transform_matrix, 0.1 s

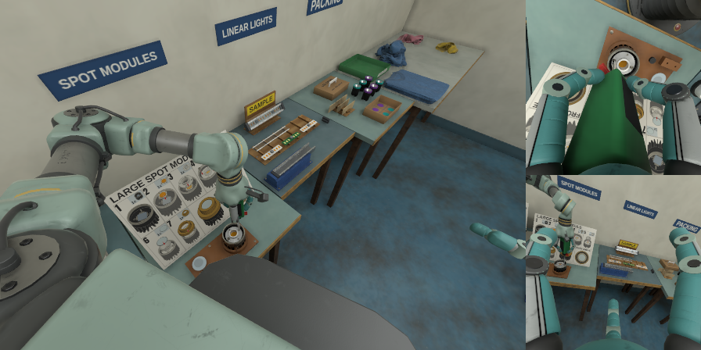R 386 -218 486, 43 90 -8, 87 -44 -22, 142, tips 0 -82 147, 71 41 147, -71 41 147. L 365 249 195, -1 0 -100, -86 -51 0, 41, tips 0 26 146, 28 -5 146, -23 -21 146. Base. Head 25 50. Camera 95 33 756, 58 27 -77, 42 -91 0
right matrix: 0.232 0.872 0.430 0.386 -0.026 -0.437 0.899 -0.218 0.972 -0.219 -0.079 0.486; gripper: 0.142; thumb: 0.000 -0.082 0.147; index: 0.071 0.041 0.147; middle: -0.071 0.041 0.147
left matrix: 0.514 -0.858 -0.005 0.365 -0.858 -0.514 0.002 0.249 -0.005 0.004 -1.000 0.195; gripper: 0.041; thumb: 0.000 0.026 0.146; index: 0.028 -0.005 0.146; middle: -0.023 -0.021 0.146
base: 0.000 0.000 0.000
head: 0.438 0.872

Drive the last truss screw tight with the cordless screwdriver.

right matrix: 0.234 0.872 0.430 0.386 -0.026 -0.437 0.899 -0.219 0.972 -0.222 -0.079 0.485
left matrix: 0.641 -0.767 0.001 0.366 -0.767 -0.641 0.005 0.248 -0.003 -0.004 -1.000 0.207; gripper: 0.026; thumb: 0.001 0.003 0.135; index: -0.001 0.007 0.131; middle: 0.001 -0.004 0.132
